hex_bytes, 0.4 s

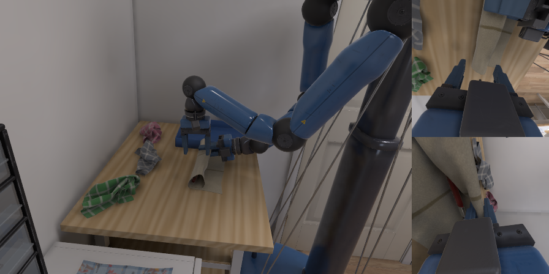R 21 527 946, -95 28 14, -27 -96 5, 18. L -2 461 830, 9 100 -1, 99 -9 -14, 66. Base. Camera 583, 3 44 90, 100 -6 0

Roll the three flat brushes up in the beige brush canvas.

7F87EE826A2A7EE806D608008008008008008004B7800800800
